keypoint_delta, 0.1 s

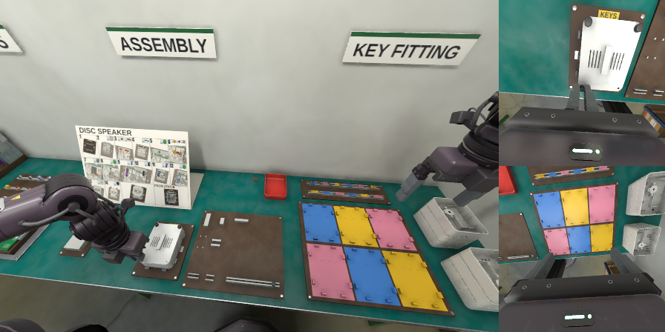R 393 336 237, 0 100 0, 99 0 -11, 110. L -324 572 197, 0 100 -1, 100 -1 -9, 9. Base. Camera 641, 0 71 70, 100 0 0

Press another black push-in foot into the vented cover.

R500500500 L500507499492499501508499499 B500500500
